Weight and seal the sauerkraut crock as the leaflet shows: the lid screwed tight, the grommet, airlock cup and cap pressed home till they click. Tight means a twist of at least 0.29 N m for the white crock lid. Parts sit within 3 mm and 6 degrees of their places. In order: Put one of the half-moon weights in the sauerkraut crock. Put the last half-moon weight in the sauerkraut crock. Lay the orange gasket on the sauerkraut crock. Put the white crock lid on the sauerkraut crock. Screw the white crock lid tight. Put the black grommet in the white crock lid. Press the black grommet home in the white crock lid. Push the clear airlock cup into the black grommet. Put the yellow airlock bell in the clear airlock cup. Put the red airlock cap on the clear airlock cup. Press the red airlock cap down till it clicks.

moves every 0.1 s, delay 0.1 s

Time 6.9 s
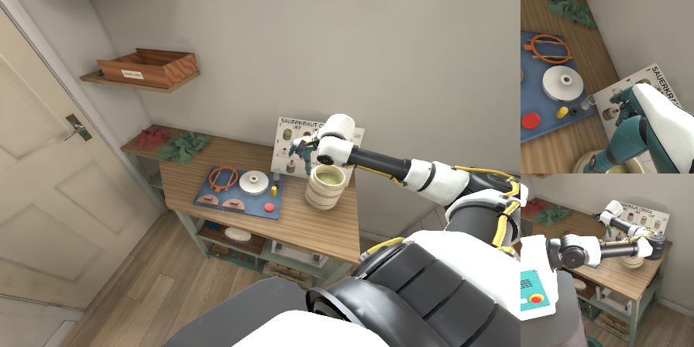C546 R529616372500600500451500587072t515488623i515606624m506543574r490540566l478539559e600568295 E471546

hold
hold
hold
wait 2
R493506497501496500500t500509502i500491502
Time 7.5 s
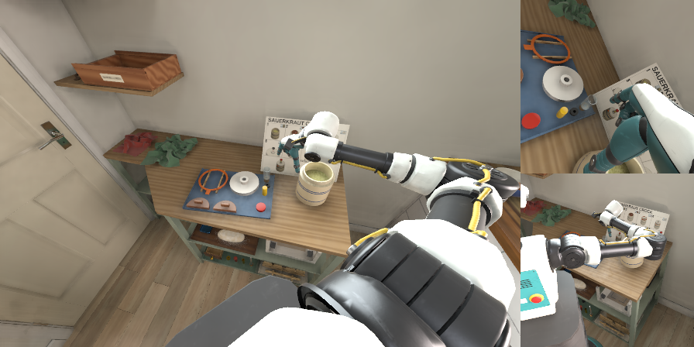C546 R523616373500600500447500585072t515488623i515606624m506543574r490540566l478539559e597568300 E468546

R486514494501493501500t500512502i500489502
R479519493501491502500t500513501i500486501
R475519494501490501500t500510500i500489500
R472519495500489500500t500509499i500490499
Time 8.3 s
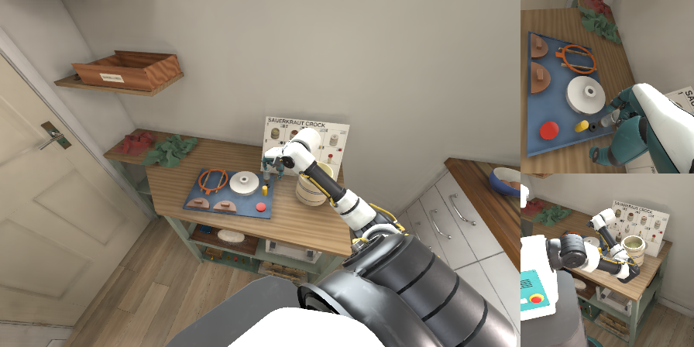C546 R506630370498600501429498570040t515510625i515585626m506543574r490540566l478539559e569613295 E468546

R443525499500486499500t500507500i500493500m500500499r500500499
R437524499500486500500t500501500i500501500m500500501r500501500
R436523499500486500500m500500501
R436521499500486499500r500500501
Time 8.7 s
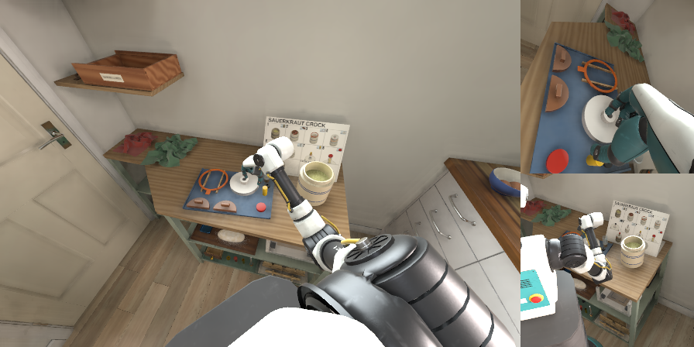C546 R485640370499600500416499555034t515513625i515579626m506543574r490540566l478539559e536624293 E468546

R436519498500486499500
R437518496501487500500
R436517495501487500500
R437517493501488500500
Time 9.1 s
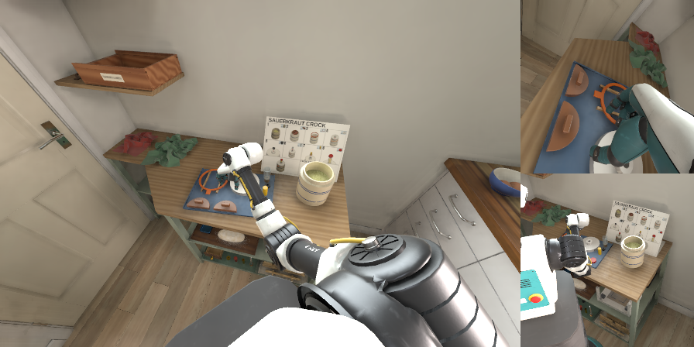C546 R459649370500600499407500537038t515511625i515583625m506543575r490540566l478539559e511621293 E468546

R436516492501487500500
R440516491501488500500
R445514491501489501500
R458511492501492501500
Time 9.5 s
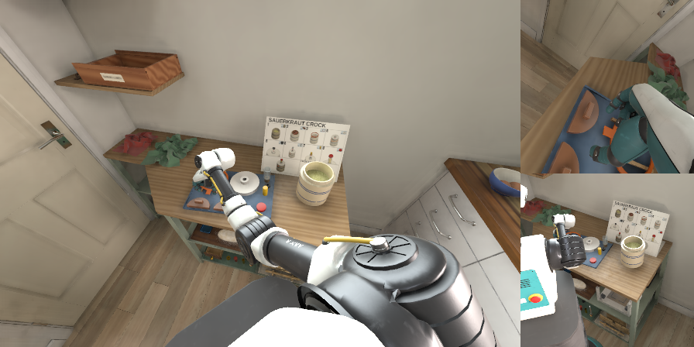C546 R434656367501600499402501520038t515511625i515583625m506543575r490540567l478539559e493612295 E468546

R471508493501494501500
R485503496501497500500
hold
R499498499
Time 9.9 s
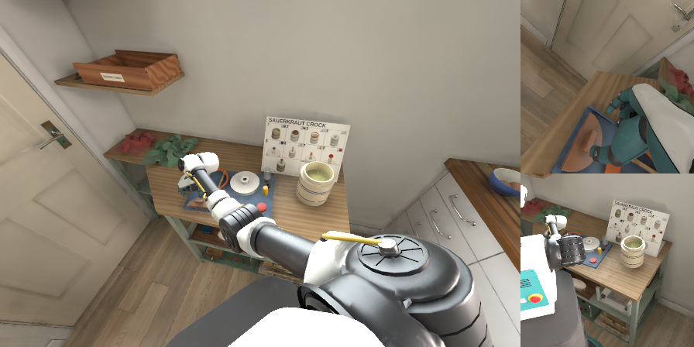C546 R421661365501600500401501510038t515511625i515583625m506543575r490540567l478539559e485603298 E468546

hold
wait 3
R500497498
hold
R499497498
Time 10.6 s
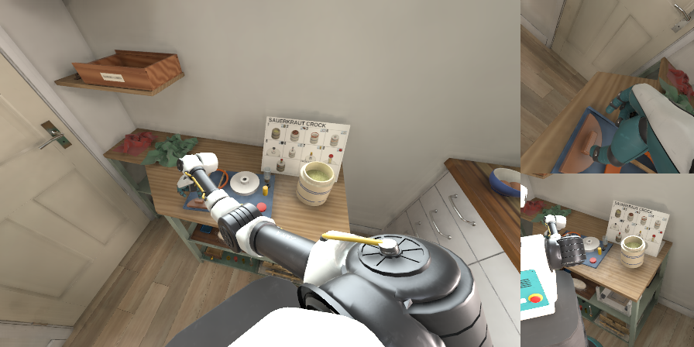C546 R420660365500600500401500511038t515511625i515583625m506543575r490540567l478539559e485603298 E468546

hold
hold
hold
R506506500500501500500
R511514501500502501500
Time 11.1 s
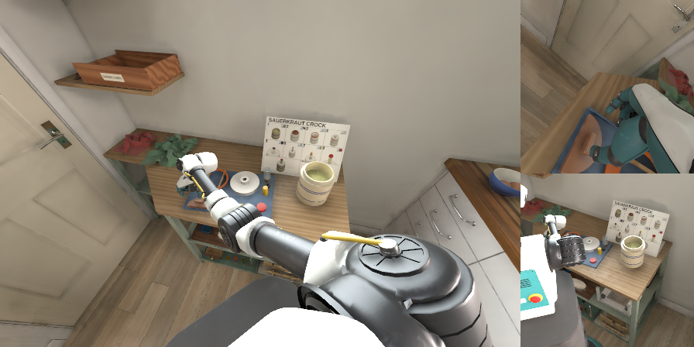C546 R420660365500600500401500511038t515511625i515583625m506543575r490540567l478539559e485603298 E468546

R512520501500502501500
R508519500501502500500
R504517500
R502515499
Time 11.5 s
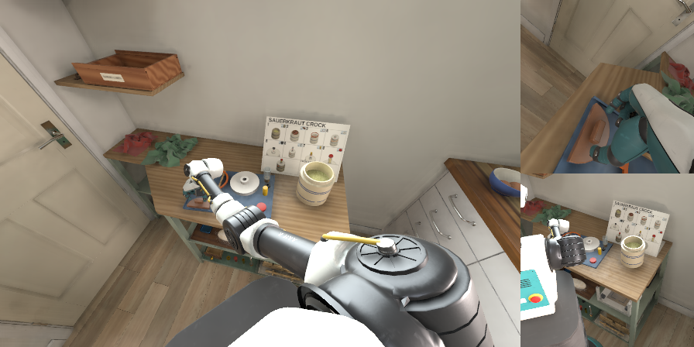C546 R424668365500600500401500514038t515511625i515583625m506543575r490540567l478539559e487606298 E468546

R500509499500500500500
hold
hold
Rt500506500i500494500
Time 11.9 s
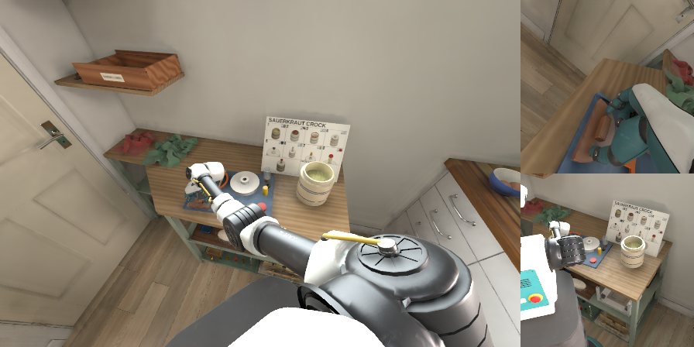C546 R424672366500600500401500514038t515511625i515583625m506543575r490540567l478539559e488605299 E468546

Rt500512500i500488500
Rt500512500i500488500
Rt500500499i500499500
Rt500503499i500495499m500500498r500500499
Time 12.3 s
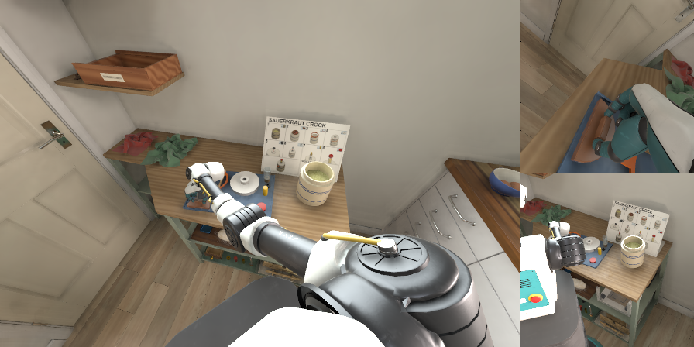C546 R424672366500600500401500514025t515519624i515574626m506543575r490540566l478539559e488605299 E468546

Rt501511497i501488497m500500497r500500497l501501498
Rt501519496i502481495m500500497l501501497
Rm500500497r500500497
Ri502482496m500500497r500500497l501500498
Rm500500497r500500497l500500498
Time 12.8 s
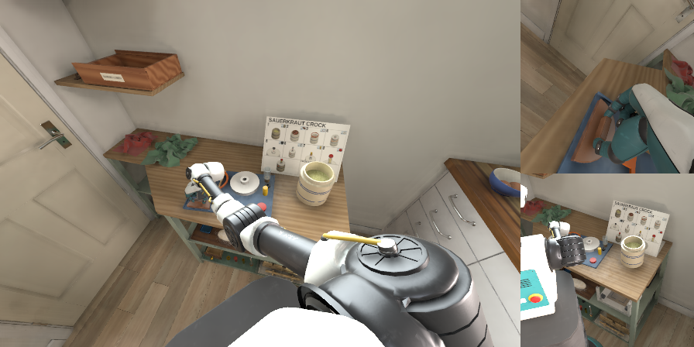C546 R424672365500600500401500514021t515522624i515571625m506544571r490540563l479540556e488605298 E468546

Rm500500497r500500497l500500498
Rm500500497r500500497l500500498
hold
Rt501518496m500500497r500501497l500501498
R501492499
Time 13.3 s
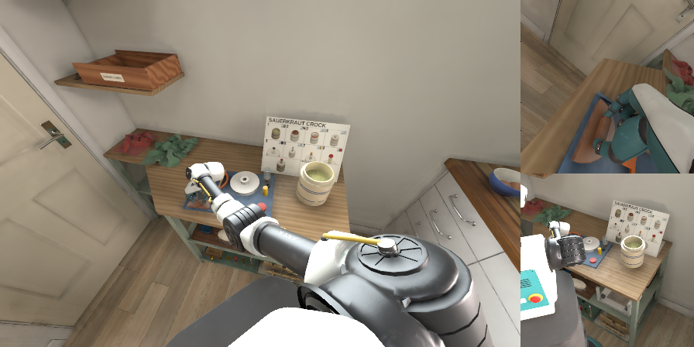C546 R424672365500600500401500514021t515522624i515571625m506544566r491540559l479540554e488605298 E468546

R502481499
R510468504500499501500m500501498r499501499l500501499
R524460510499497501500
R539459516499497500500
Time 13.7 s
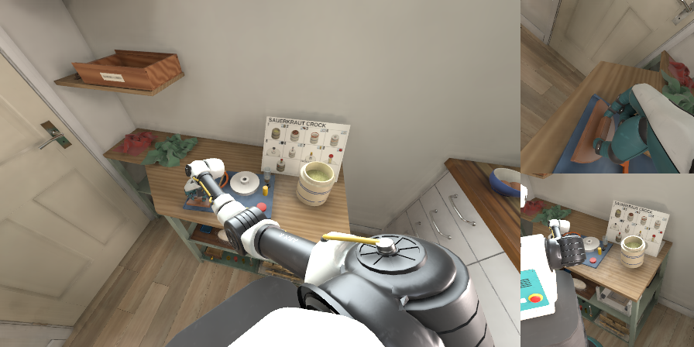C546 R426666366499600500401499513021t515522624i515571625m506544564r490541557l478541552e489607297 E468546

R549460519499497500500r500502499
R556465519500498500500
R558469518500498500500
R560471517
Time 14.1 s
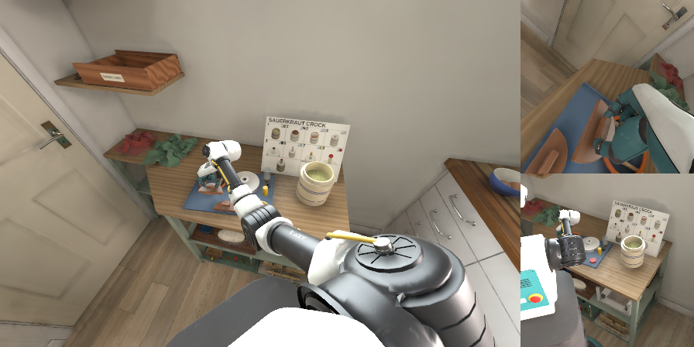C546 R444651373499600500400499510022t515522624i515571625m506545563r490543556l478541551e500610302 E468546

R560473516
R561475516
R563476515
R563477513
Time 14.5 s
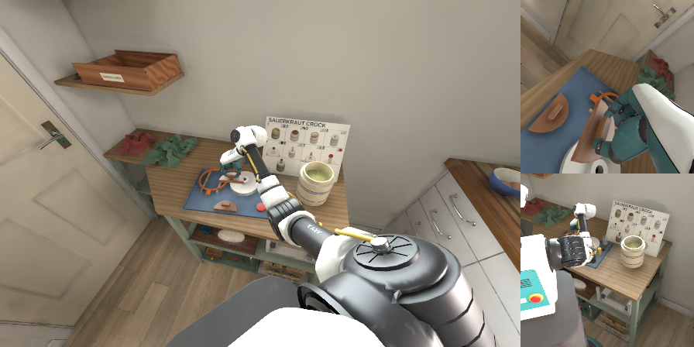C546 R468641380499600500400499509022t515522624i515571625m506545563r490543556l478541551e518611309 E468546

R564477512
R564478510500501499500
R564479509
R563480507500502500500
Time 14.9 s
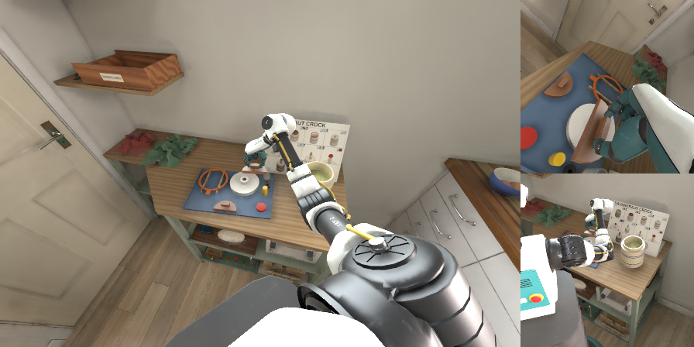C546 R494633386500600500400500509022t515522624i515571625m506545563r490543556l478541551e539607314 E468546

R565480507500503500500
R566483504500504500500
R566485503500504499500
R566489501500505499500
